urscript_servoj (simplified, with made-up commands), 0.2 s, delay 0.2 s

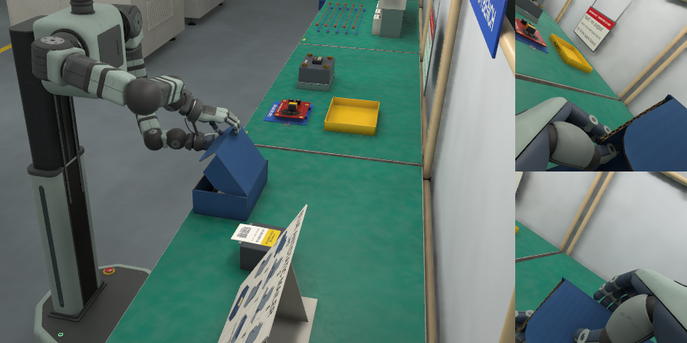R joints 82 20 75 118 39 71 -20, 471 50 202, 32 37 -87, 94 1 35, 40, tips 13 13 104, 18 66 105, 3 66 105, -10 66 102. L joints 1 12 123 94 -71 12 -77, 484 114 123, 93 -37 -4, -36 -92 15, 0, tips 13 -31 105, 18 -42 105, 4 -45 105, -10 -46 103. Torso joints 837. Base. Camera 935 -1534 940, -20 86 -47, 97 24 2
right: servoj([1.4384, 0.3551, 1.3157, 2.0624, 0.6877, 1.2416, -0.3550])
right: rq_move(129)
right: set_thumb([0.013, 0.013, 0.104])
right: set_index([0.018, 0.066, 0.105])
right: set_middle([0.003, 0.066, 0.105])
right: set_ring([-0.010, 0.066, 0.102])
left: servoj([0.0139, 0.2113, 2.1492, 1.6493, -1.2402, 0.2144, -1.3443])
left: rq_move(254)
left: set_thumb([0.013, -0.031, 0.105])
left: set_index([0.018, -0.042, 0.105])
left: set_middle([0.004, -0.045, 0.105])
left: set_ring([-0.010, -0.046, 0.103])
set_torso([0.837])
set_base([0.000, 0.000, 0.0000])

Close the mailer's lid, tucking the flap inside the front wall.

right: servoj([1.5714, 0.2978, 1.0786, 1.9891, 0.4558, 1.1554, -0.3437])
right: rq_move(126)
right: set_thumb([0.013, 0.013, 0.105])
left: servoj([0.0143, 0.2136, 2.1475, 1.6545, -1.2312, 0.2203, -1.3419])
left: rq_move(255)
left: set_thumb([0.016, -0.045, 0.100])
left: set_index([0.017, -0.034, 0.103])
left: set_middle([0.004, -0.040, 0.102])
left: set_ring([-0.010, -0.039, 0.100])
set_torso([0.836])
set_base([0.000, 0.000, -0.0004])
